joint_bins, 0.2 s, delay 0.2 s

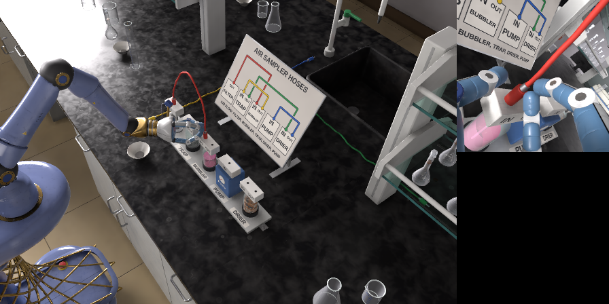R joints -12 48 -15 111 45 -64 68, 683 -159 1009, 77 -63 -4, -60 -76 25, 20, tips 0 -38 147, 8 5 147, -7 2 144. Torso joints 541. Base. Camera 111 -1092 2152, 39 52 -76, 80 -60 0

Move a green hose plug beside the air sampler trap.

119 103 134 156 121 133 128 34 128 129 128 128 128 128 128 128 128 128 128 128 128
